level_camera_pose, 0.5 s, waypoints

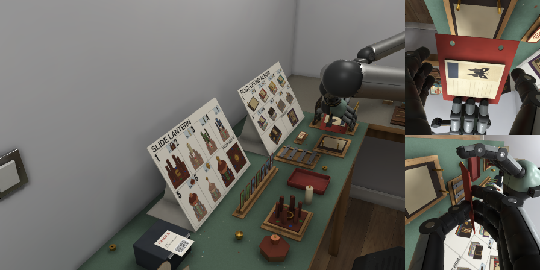R 535 622 1346, -47 42 -77, -22 -91 -36, 0, tips 0 -10 145, 23 6 147, 0 6 147, -23 6 147. L 506 656 1295, 34 80 49, -84 3 54, 115, tips 0 67 145, 23 -66 147, 0 -66 147, -23 -66 147. Base. Camera 785, -2 47 88, 100 5 0
R634655586453542423478409464000t500500500i500500500m500500500r500500500 L627664574534580549416503554115t500500500i500500500m500500500r500500500 B500500500

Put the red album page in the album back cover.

Rt500506498i500497499m500497499r500496499 L626664574534580549416503554096t500488500i500511500m500511500r500511500
